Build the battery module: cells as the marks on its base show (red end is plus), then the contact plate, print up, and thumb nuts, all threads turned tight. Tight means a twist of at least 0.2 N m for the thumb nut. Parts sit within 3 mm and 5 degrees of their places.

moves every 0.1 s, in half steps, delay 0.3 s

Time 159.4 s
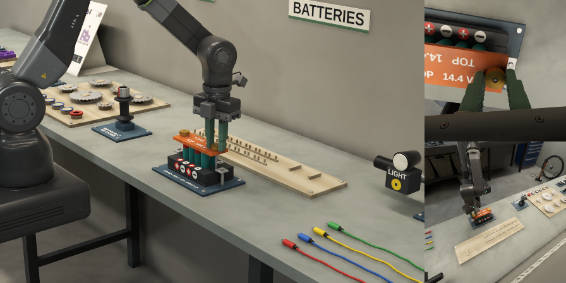C520 R501650651500600500574501433025e441521646

R498500499501502498500
hold
hold
R498500499500502500510
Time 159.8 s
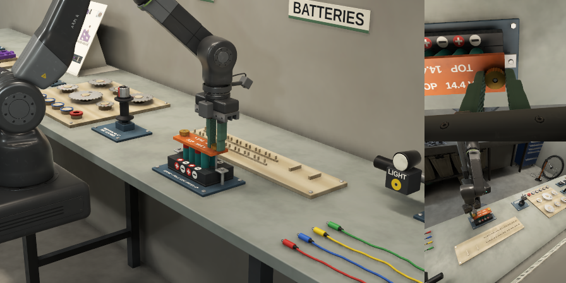C520 R501650651500600500564500423024e441521646

R498500499500500500509
hold
hold
R497494501
R494476504
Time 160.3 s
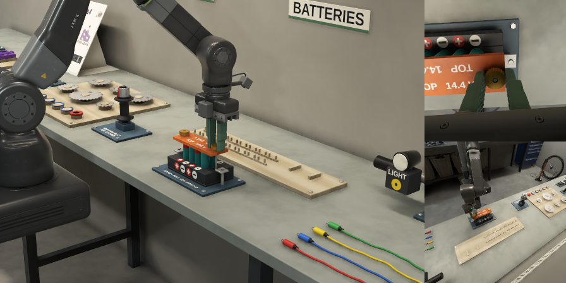C520 R501650651500600500564500423030e441521646

R490456509500496500500
R486454514500468500500
R483464517500434500500
R483472517500412500500
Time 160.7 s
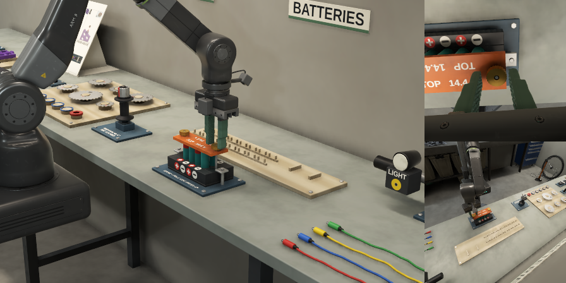C520 R500647652500600500564500423033e440520645

R485476518500400500500
R485482518499396502500
R486484516499396502500
R486486516502396501500
